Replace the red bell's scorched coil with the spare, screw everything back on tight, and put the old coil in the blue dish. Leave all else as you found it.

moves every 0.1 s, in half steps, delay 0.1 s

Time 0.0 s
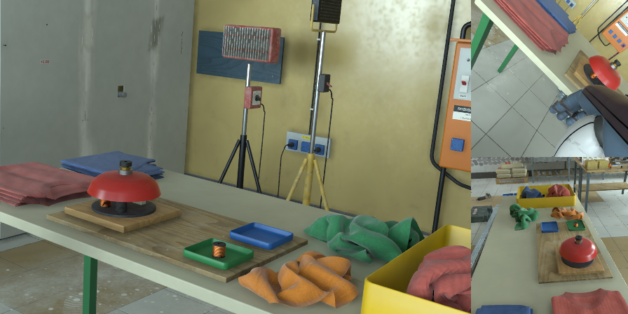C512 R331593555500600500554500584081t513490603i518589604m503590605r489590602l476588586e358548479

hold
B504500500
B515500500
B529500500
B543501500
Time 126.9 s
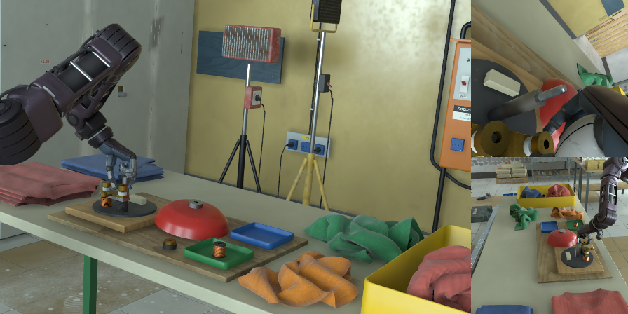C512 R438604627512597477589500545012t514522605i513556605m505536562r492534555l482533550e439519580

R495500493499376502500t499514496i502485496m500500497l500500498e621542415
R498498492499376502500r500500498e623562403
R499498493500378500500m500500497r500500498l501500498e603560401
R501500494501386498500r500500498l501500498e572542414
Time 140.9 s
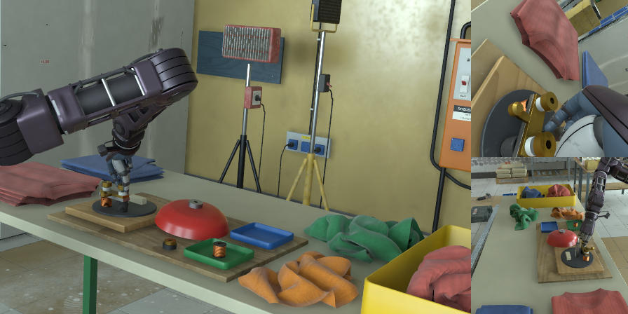C512 R437604626522597512447501585019t513517605i512561605m506537562r492534554l482533548e470528551

R501496507503598499500l500500501
R496496507503604499500e468502564
R496498507500608500500e446478580
R497500505500610500500e419448588
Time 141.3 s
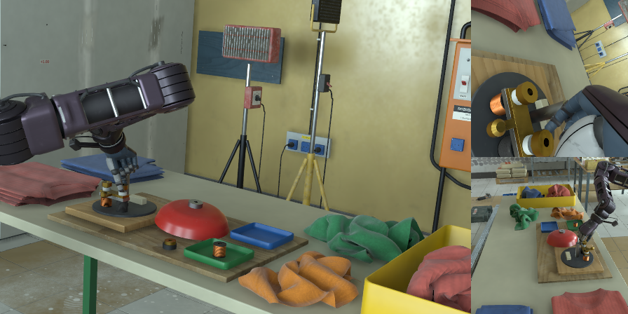C512 R438604627525597493524501597019t513517605i512561605m506537562r492534555l482533549e465534562

R500500504499612497500e393432590
R501498503499612497500e387440580
R501496503499612497500e389456567
R502496501501606498500e403476554
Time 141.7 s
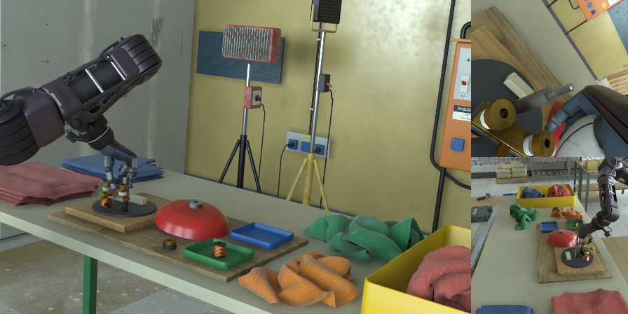C512 R438604627515597479581500559019t513517605i512561605m506537562r492534555l482533550e449524575

R501496503501574498500
R499498502500534500500
hold
hold
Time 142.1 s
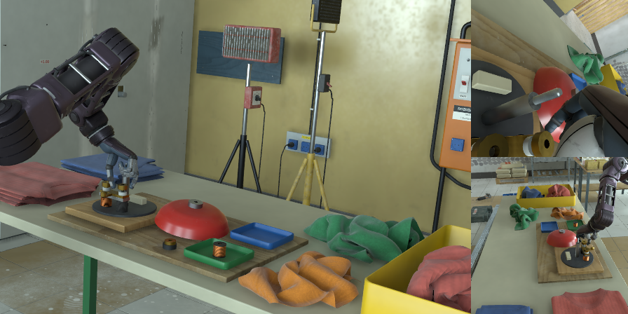C512 R438604627505596474598500520019t513517605i512561605m506537562r492534555l482533550e437522583

R498498499501498498500t499504500i500497500
R498498499501496498500t499505500i500496500
R498498499500492500500i500496500
R498498499500490500500t500505500i500496500
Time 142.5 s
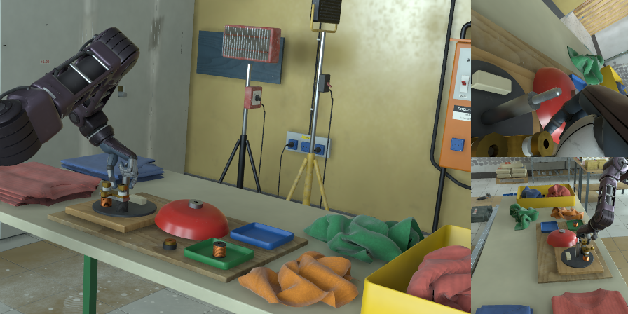C512 R438604627506597475597500523014t512521605i513558605m506537562r492534555l482533550e437522583

R496498498500484500500t500505500i500496500e498490495
R496500498500472500500t500499500i500496500
R496500498500438500500t501504499i501497499
R496500498500402500500t501509497i502491497m500500499r500500498l500500499e564492453
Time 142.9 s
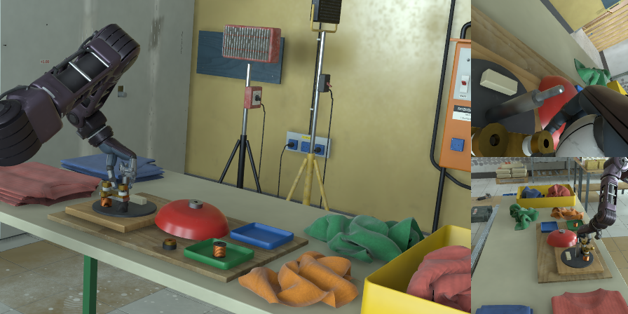C512 R438604627510596476593500538013t513522605i512557606m506537562r492534555l482533550e437520582

R494500494500382500500t500516495i502487496m500500497l500500498e597512434
R494500494499378502500t500516495i502486496r500500497l501500498e619542419
R496498495499378502500m500500497l501500498e622564404
R498498495502380501500m500500497r500500498l501501498
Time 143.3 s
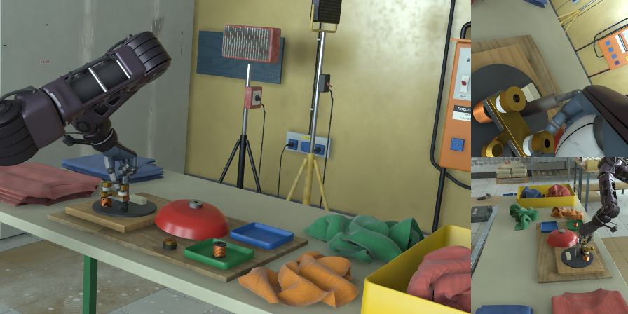C512 R438604627525597493524501597010t513524604i513556605m506537559r492534553l482533547e461526564

R498498495503384499500t500514496r500500498l500500498
R498500495500390500500m500500497r499500498l500500498
R499500497499414502500
R501498498499440502500t502513496i502485495m500500498r500500498l500500498
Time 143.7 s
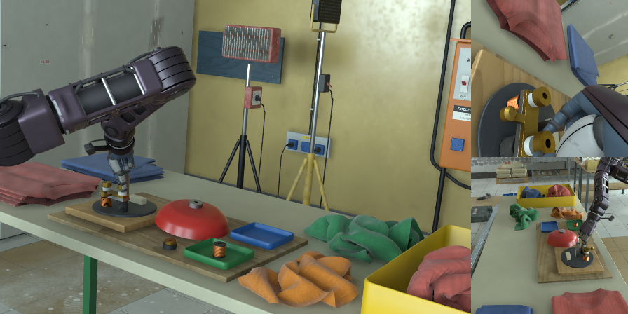C512 R437604626523597512451500587010t511524604i513556605m506537555r492534550l482534545e468526552

R500498500500458500500t503513496m500500498r500501498e476462510
R501498503501464498500
R500498500501464498500
R501500498500462500500t502515496i502487497m500501499r500501499l500501499
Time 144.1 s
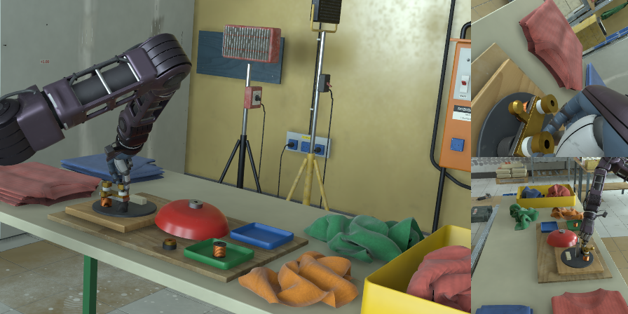C512 R438603627519597518429500570010t512523604i513555604m506537554r492534549l482534544e468526551

R501500498500456500500
R501498498498436499500
R501496498501416498500
R503496499500398500500t502513496i503485495r500501499l500501500e495566538
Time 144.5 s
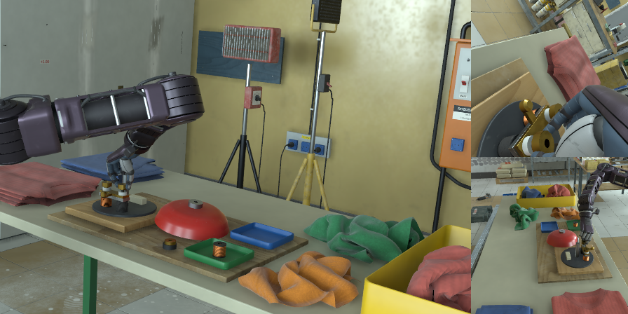C512 R438603626511597523409501541010t512524604i512556605m506538553r492535548l482534543e474540549

R503496499500388500500
R500496500500408500500
R498496499500454500500
hold
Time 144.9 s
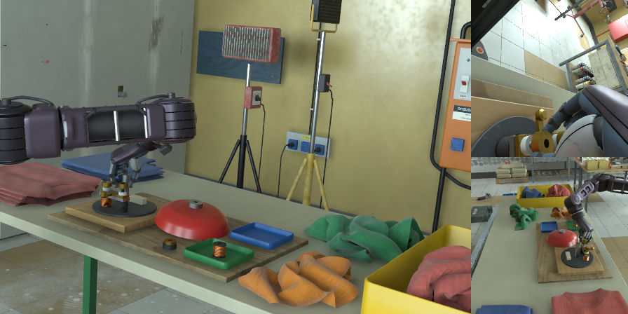C512 R438603627494597525403500476011t512523604i514555605m506538553r492536547l482535543e471551559

hold
hold
R497494501
R498488499500504500500e501488498
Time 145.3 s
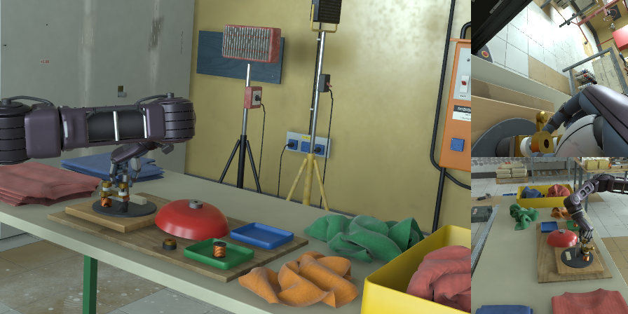C512 R438603626494597525403500474011t512523604i514555605m506538553r492536547l482535543e471551560

R503480490500518500500e512480474
R510480478501534498500t503514496i501487496e523478449
R523494458503548499500e535488419
R535512439502556501500e537494397
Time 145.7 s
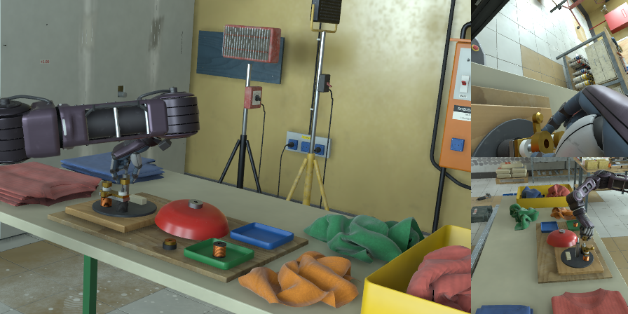C512 R441600622500596526400501495011t513523604i513555605m506538553r492536547l482535543e475547550

R545532424500564500500e534502382
R551544418500568500500e525506377
R550554416502568501500e515510374
R548556419502568501500e505512385
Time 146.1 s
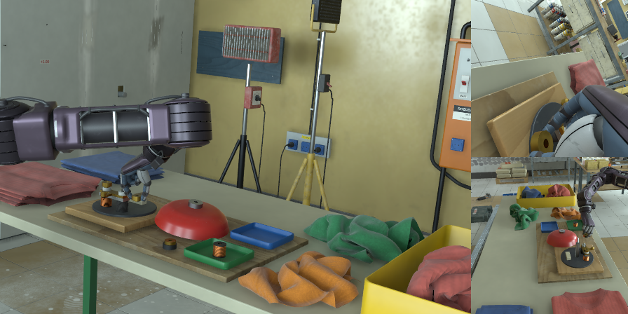C512 R450607608510596525407500536011t514523604i513555605m506538553r492536547l482535543e480548532

R544556426500566500500e499522397
R540552435500560500500e493530412
R529546450500554500500e492530434
R517538468500544500500e494528456
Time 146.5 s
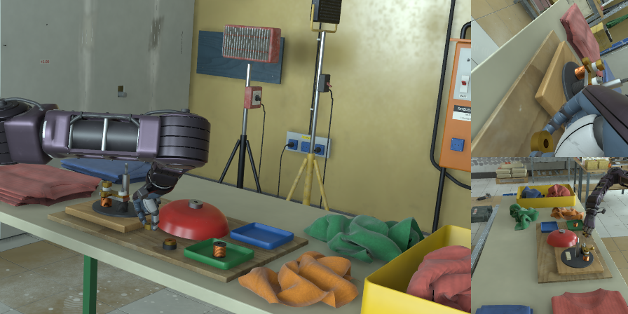C512 R460618593519596519432499573011t514523604i513555605m506538553r492536547l482535543e480552510

R508526486500526500500e497518480
R503518495500510500500t500514496
R502508501
R499504502
